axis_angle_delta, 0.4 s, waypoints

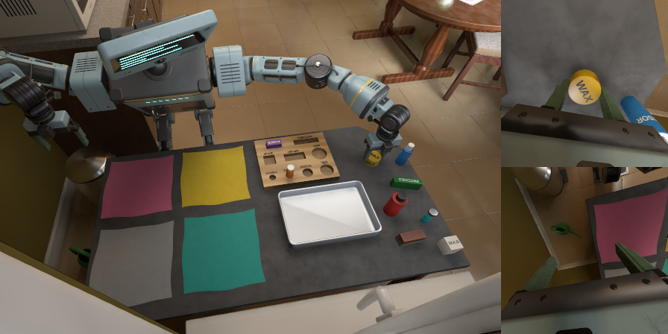R 369 -320 212, 0 0 -100, 0 100 0, 110. L 461 757 32, -1 0 -100, 0 100 0, 55. Base. Camera 1065 190 925, -58 8 -81, 16 99 -1

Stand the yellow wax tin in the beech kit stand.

left position: -0.1 -0.4 3.8; gripper: 5.2
